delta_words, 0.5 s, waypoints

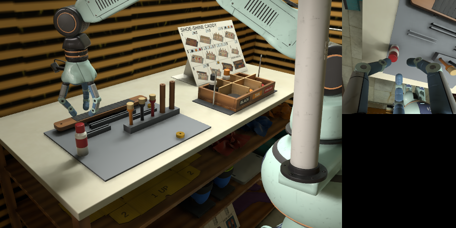R -247 378 825, 1 100 0, 85 -1 53, 40, tips 0 -28 146, 24 14 146, -24 14 147. Base. Camera 527, 1 43 91, 100 -2 0

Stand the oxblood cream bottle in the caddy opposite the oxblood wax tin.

R left 13 down 13 near 12 tipleft 1t500500500i500500500m500500500 B500500500
